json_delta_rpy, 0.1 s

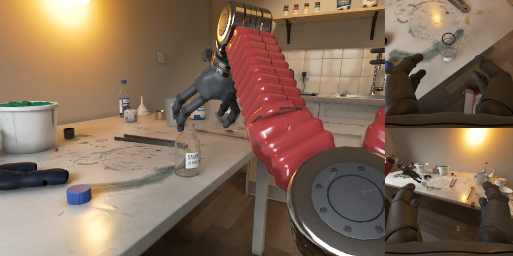R 494 -101 334, 40 91 -7, 92 -40 3, 126, tips 18 -74 147, 18 74 147, -18 74 147, -18 -74 147. L 419 524 164, 64 9 -76, 14 -99 0, 100, tips 18 58 147, 18 -58 147, -18 -58 147, -18 58 147. Camera -158 709 260, 95 -26 -19, -27 -96 1

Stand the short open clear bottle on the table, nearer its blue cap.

{"left": {"position": {"x": 2.5, "y": 0.3, "z": -3.0}, "grip": 0.72, "thumb": {"thumb_x": 0.0, "thumb_y": -3.0, "thumb_z": 0.0}, "index": {"index_x": 0.0, "index_y": 3.0, "index_z": 0.0}, "middle": {"middle_x": 0.0, "middle_y": 3.0, "middle_z": 0.0}, "ring": {"ring_x": 0.0, "ring_y": -3.0, "ring_z": 0.0}}}
